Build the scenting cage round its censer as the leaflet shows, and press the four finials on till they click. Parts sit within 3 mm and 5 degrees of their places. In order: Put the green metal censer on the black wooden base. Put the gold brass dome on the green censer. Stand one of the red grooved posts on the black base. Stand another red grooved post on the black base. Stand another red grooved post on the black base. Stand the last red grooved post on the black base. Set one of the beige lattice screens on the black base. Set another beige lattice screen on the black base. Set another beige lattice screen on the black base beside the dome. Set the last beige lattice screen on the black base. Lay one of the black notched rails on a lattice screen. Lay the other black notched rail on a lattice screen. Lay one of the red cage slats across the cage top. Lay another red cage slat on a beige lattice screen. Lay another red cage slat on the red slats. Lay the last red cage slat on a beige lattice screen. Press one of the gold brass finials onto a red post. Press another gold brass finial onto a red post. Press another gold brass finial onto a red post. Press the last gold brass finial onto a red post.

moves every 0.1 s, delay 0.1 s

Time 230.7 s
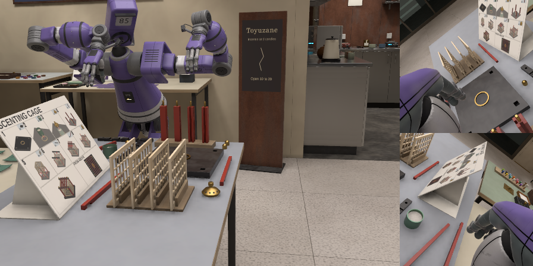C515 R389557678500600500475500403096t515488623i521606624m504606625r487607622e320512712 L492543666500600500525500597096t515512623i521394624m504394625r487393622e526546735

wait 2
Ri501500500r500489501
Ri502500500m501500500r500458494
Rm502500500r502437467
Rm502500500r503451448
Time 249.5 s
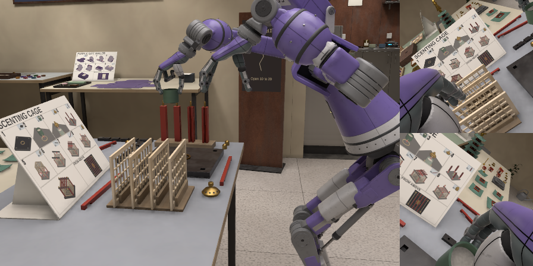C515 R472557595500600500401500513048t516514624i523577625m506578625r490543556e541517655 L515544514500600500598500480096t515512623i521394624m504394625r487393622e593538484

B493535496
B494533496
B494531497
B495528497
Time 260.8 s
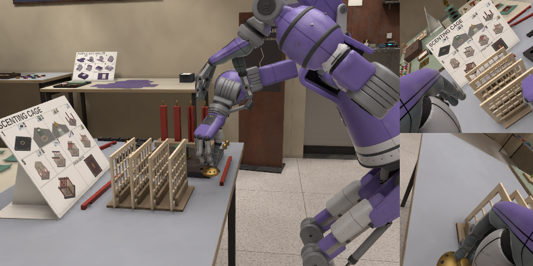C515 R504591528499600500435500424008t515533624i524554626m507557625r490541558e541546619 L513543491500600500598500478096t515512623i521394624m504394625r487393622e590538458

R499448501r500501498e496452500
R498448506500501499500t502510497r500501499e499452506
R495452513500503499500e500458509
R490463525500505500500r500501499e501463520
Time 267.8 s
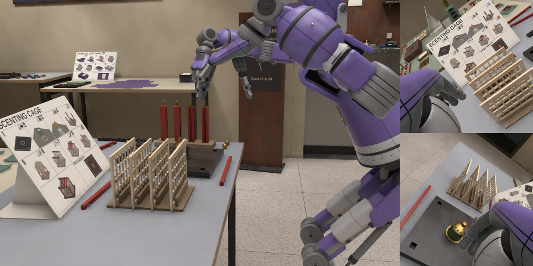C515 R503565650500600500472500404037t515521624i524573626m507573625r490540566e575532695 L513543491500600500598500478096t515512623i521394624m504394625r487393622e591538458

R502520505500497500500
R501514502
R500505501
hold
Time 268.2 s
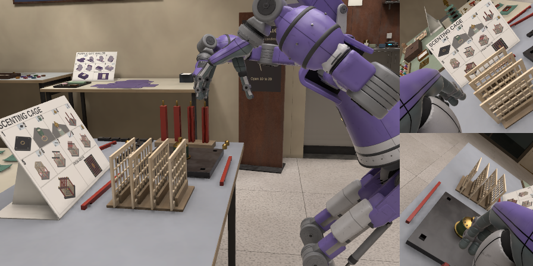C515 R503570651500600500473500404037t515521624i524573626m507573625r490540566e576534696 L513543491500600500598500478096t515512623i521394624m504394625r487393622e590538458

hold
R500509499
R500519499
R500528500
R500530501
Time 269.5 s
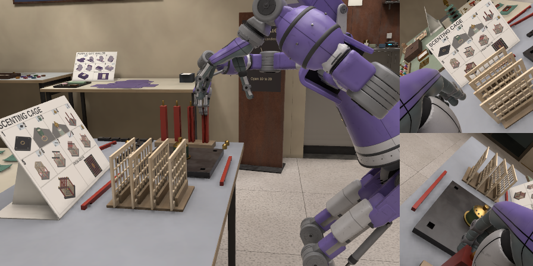C515 R503586651500600500473500404022t515527625i524564626m507565625r490540566e576542696 L513543491500600500598500478096t515512623i521394624m504394625r487393622e590538458

Rt500502499i500497499m500499500
Rt500508498i499496499m500499499r500500499
Rt500510498i499495499r500500497
Rm500498499
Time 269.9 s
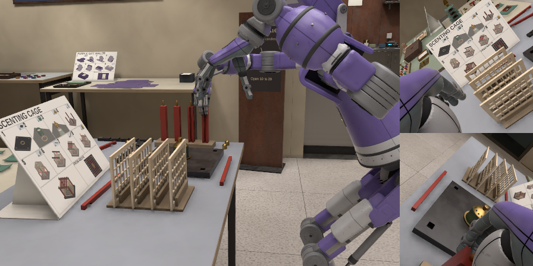C515 R503586651500600500473500404020t515528624i524563626m507564625r490540564e576542696 L513543491500600500598500478096t515512623i521394624m504394625r487393622e590538458

R500499500t501507499r500500497
R500491500r500500497e498491500
R500480500m499497499e498489500
R500466499r500501498e498484500
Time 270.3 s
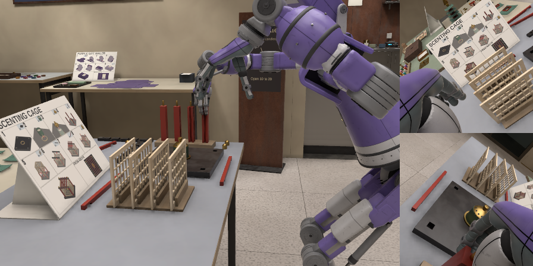C515 R503582651500600500473500404020t515528625i524563626m507564625r490540560e576539696 L513543491500600500598500478096t515512623i521394624m504394625r487393622e590538458

R502459495
R504457486
R507464475r500501498
R510478463
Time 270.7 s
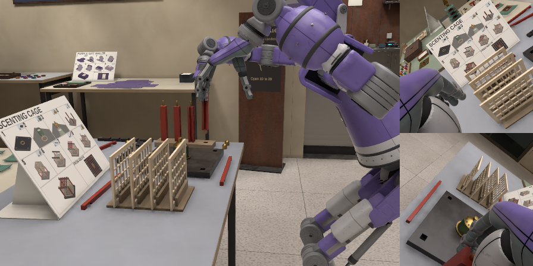C515 R505566645500600500473500404020t515528625i524563626m506564625r490542559e575533695 L513543491500600500598500478096t515512623i521394624m504394625r487393622e590538458

R512491454
R514503450e491497493
R514512452e491499493
R511523461
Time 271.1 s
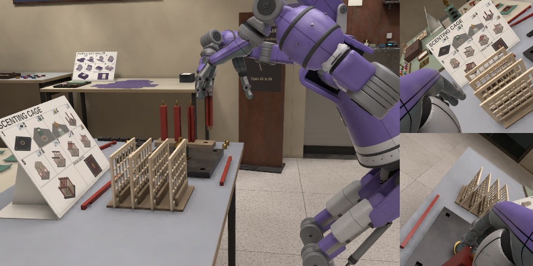C515 R509566626500600501473500404020t515528625i524563626m506564625r490542558e571532692 L513543491500600500598500478096t515512623i521394624m504394625r487393622e591538458

R508532472500500500500
R504531485
R502525494
R501513499
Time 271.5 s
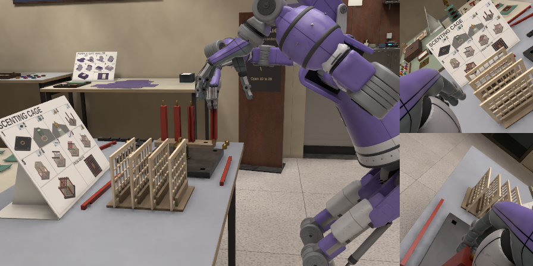C515 R511578618500600501473501404020t515528625i524563626m506564625r490542558e569537691 L513543491500600500598500478096t515512623i521394624m504394625r487393622e590538458

R500505501
hold
hold
R501503500
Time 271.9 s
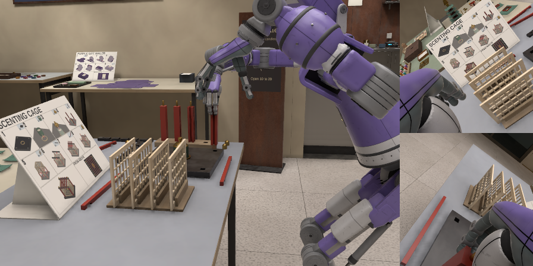C515 R511579618500600501473501404020t515528625i524563626m506564625r490542558e569537691 L513543491500600500598500478096t515512623i521394624m504394625r487393622e590538458

R502506501
hold
hold
R500500500
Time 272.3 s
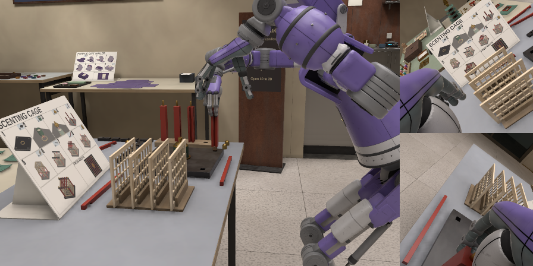C515 R512581619500600501473500404020t515528625i524563626m506564625r490542558e570538692 L513543491500600500598500478096t515512623i521394624m504394625r487393622e590538458

hold
R500501500t502508498
R500503500
R500507500
R500508500
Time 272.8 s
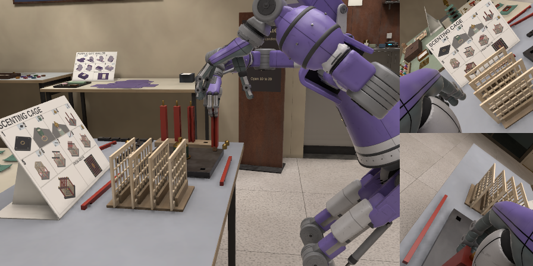C515 R512582619500600501473500404020t515528625i524563626m506564625r490542558e570539692 L513543491500600500598500478096t515512623i521394624m504394625r487393622e590538458

R500508500
R500508500
R500508500
R500505500
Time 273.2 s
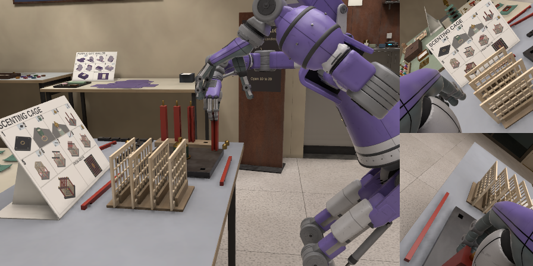C515 R512586619500600501473500404020t515528625i524563626m506564625r490542558e570541692 L513543491500600500598500478096t515512623i521394624m504394625r487393622e590538458

hold
R500501500
hold
Rt501505499i500496499m500498499
Rt500502500i500499500m500499500
Rt500499500i500501500m500501500
Rt500499500i500502500m500502500
Rt500498500i500502500m500502500
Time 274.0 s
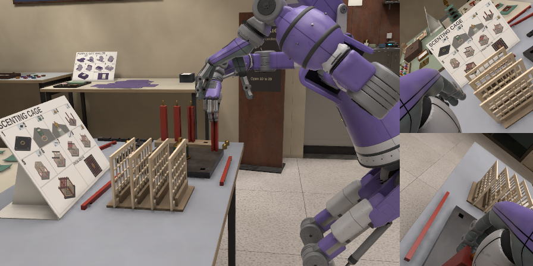C515 R512586619500600501473501404024t515526625i524564626m506565625r490542558e570541691 L513544491500600500598500478096t515512623i521394624m504394625r487393622e590538458

Rt500498500i500502500m500503500
Rt500495500i500507500m500506500r500500501
Rt500495500i500508500m500506500r500499504
Rr500499505
